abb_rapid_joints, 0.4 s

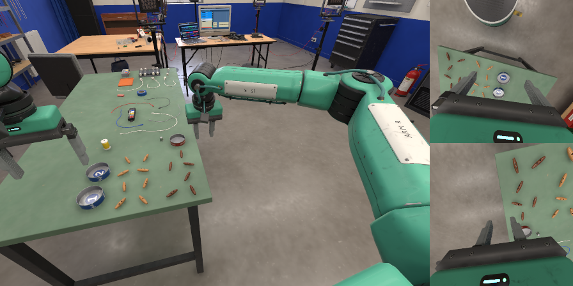R joints 99 34 -97 88 -89 85 -121, 675 -177 166, 13 -2 -99, 9 100 -1, 40. L joints 110 45 -91 110 108 -98 65, 521 197 281, 0 0 -100, 0 100 0, 110. Torso joints 570. Camera 137 -28 573, 74 -26 -63, -33 -94 0
T_ROB_R: MoveAbsJ [99.1,34.3,-96.8,88.4,-89.1,84.9,-121.2], vmax, fine, tool0;
T_ROB_R: g_MoveTo 40.2;
T_ROB_L: MoveAbsJ [110.4,45.5,-90.6,109.5,108.1,-98.2,65.4], vmax, fine, tool0;
T_ROB_L: g_MoveTo 110.0;
Set_torso [570.4];

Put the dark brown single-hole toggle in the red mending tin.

T_ROB_R: MoveAbsJ [93.5,22.3,-98.2,72.7,-95.1,77.9,-121.0], vmax, fine, tool0;
T_ROB_R: g_MoveTo 28.2;
